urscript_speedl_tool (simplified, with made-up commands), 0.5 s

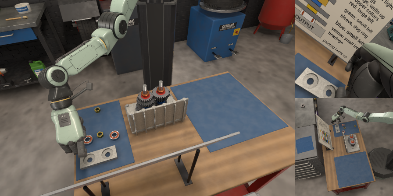R -263 543 313, 0 100 1, 30 1 -95, 28, tips 22 23 128, 22 89 131, 8 52 90, -13 49 79. Base. Camera 666, -4 70 71, 100 6 0

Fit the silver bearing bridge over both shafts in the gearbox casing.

speedl(in_tool([-0.001, 0.000, 0.049, 0.00, 0.00, 0.00]), a=5)
rq_move(193)
set_thumb([0.000, 0.000, 0.000])
set_index([0.000, 0.000, 0.000])
set_middle([0.000, 0.000, 0.000])
set_ring([0.000, 0.000, 0.000])
set_base([0.000, 0.000, 0.000])
